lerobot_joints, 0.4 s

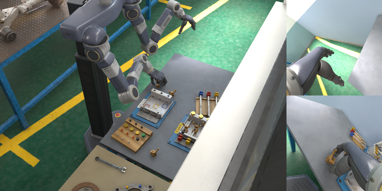R joints -5 31 -94 89 -5 -81 84, 290 132 27, 0 0 -100, 95 32 0, 42, tips 15 18 124, 24 75 126, 6 75 125, -10 40 66, -21 39 59. L joints 34 25 21 110 -4 -97 -10, 360 521 221, 0 0 -100, -67 -74 0, 96, tips 15 12 123, 21 -106 124, 4 -106 125, -13 -107 122, -28 -104 102. Torso joints 619. Base. Camera 747 -1220 1358, -27 65 -71, 93 37 -2
{"right_j1.pos": -4.9, "right_j2.pos": 31.3, "right_j3.pos": -94.3, "right_j4.pos": 89.0, "right_j5.pos": -5.5, "right_j6.pos": -80.8, "right_j7.pos": 83.6, "right_grip.pos": 44, "right_thumb_x.pos": 14.7, "right_thumb_y.pos": 18.1, "right_thumb_z.pos": 124.1, "right_index_x.pos": 23.7, "right_index_y.pos": 74.8, "right_index_z.pos": 125.5, "right_middle_x.pos": 6.0, "right_middle_y.pos": 75.0, "right_middle_z.pos": 125.2, "right_ring_x.pos": -9.8, "right_ring_y.pos": 39.9, "right_ring_z.pos": 66.0, "right_little_x.pos": -21.2, "right_little_y.pos": 39.1, "right_little_z.pos": 59.1, "left_j1.pos": 33.6, "left_j2.pos": 25.0, "left_j3.pos": 20.9, "left_j4.pos": 110.3, "left_j5.pos": -4.1, "left_j6.pos": -96.9, "left_j7.pos": -9.6, "left_grip.pos": 100, "left_thumb_x.pos": 15.0, "left_thumb_y.pos": 12.0, "left_thumb_z.pos": 123.1, "left_index_x.pos": 21.1, "left_index_y.pos": -105.7, "left_index_z.pos": 124.2, "left_middle_x.pos": 4.0, "left_middle_y.pos": -106.2, "left_middle_z.pos": 125.3, "left_ring_x.pos": -12.5, "left_ring_y.pos": -106.9, "left_ring_z.pos": 121.5, "left_little_x.pos": -28.1, "left_little_y.pos": -104.4, "left_little_z.pos": 102.2, "t1.pos": 619.4, "forward.pos": 0.0, "left.pos": 0.0, "turn_left.pos": 0.0}

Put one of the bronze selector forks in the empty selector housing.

{"right_j1.pos": -5.8, "right_j2.pos": 30.9, "right_j3.pos": -94.0, "right_j4.pos": 87.5, "right_j5.pos": -6.0, "right_j6.pos": -79.9, "right_j7.pos": 84.2, "right_grip.pos": 42, "right_thumb_x.pos": 14.8, "right_thumb_y.pos": 20.0, "right_thumb_z.pos": 124.1, "right_index_x.pos": 23.8, "right_index_y.pos": 72.4, "right_index_z.pos": 125.5, "right_middle_x.pos": 6.0, "right_middle_y.pos": 73.1, "right_middle_z.pos": 125.2, "right_ring_x.pos": -9.4, "right_ring_y.pos": 39.9, "right_ring_z.pos": 65.8, "right_little_x.pos": -20.8, "right_little_y.pos": 39.1, "right_little_z.pos": 59.1, "left_j1.pos": 33.6, "left_j2.pos": 25.0, "left_j3.pos": 20.8, "left_j4.pos": 110.4, "left_j5.pos": -4.1, "left_j6.pos": -96.9, "left_j7.pos": -9.5, "left_grip.pos": 100, "left_thumb_x.pos": 15.0, "left_thumb_y.pos": 12.0, "left_thumb_z.pos": 123.1, "left_index_x.pos": 21.1, "left_index_y.pos": -105.7, "left_index_z.pos": 124.2, "left_middle_x.pos": 4.0, "left_middle_y.pos": -106.2, "left_middle_z.pos": 125.3, "left_ring_x.pos": -12.5, "left_ring_y.pos": -106.9, "left_ring_z.pos": 121.5, "left_little_x.pos": -28.1, "left_little_y.pos": -104.4, "left_little_z.pos": 102.2, "t1.pos": 619.5, "forward.pos": -0.1, "left.pos": 0.0, "turn_left.pos": 0.0}
